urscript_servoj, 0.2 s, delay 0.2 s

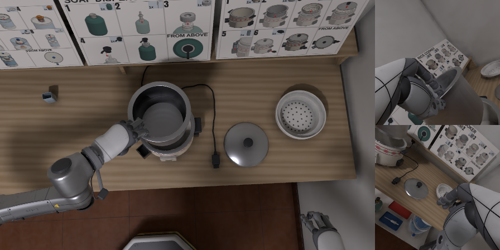R joints 36 147 -85 138 -8 5 113, 327 -503 1074, 0 0 -100, 100 0 0, 104, tips 9 -10 133, 25 112 135, 7 113 135, -11 113 131. L joints 61 43 -61 118 28 -43 52, 643 -57 1098, 34 -42 -84, -54 64 -54, 0, tips 17 -43 133, 24 -60 136, 1 -57 135, -11 -46 60. Torso joints 735. Base. Camera 467 -174 2018, 21 -2 -98, -6 -100 0
servoj([0.6225, 2.5644, -1.4754, 2.4113, -0.1439, 0.0923, 1.9637]) # right
rq_move(0) # right
set_thumb([0.009, -0.010, 0.133]) # right
set_index([0.025, 0.112, 0.135]) # right
set_middle([0.007, 0.113, 0.135]) # right
set_ring([-0.011, 0.113, 0.131]) # right
servoj([1.0732, 0.7523, -1.0562, 2.0673, 0.4832, -0.7474, 0.9068]) # left
rq_move(255) # left
set_thumb([0.017, -0.043, 0.133]) # left
set_index([0.024, -0.060, 0.136]) # left
set_middle([0.001, -0.057, 0.135]) # left
set_ring([-0.011, -0.046, 0.060]) # left
set_torso([0.735])
set_base([0.000, 0.000, 0.0000])

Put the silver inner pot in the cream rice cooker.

servoj([1.0375, 0.7248, -1.0648, 2.0793, 0.4089, -0.7689, 0.9070]) # left
rq_move(254) # left
set_thumb([0.017, -0.068, 0.122]) # left
set_index([0.022, -0.043, 0.128]) # left
set_middle([0.006, -0.044, 0.126]) # left
set_base([0.000, 0.000, 0.0001])
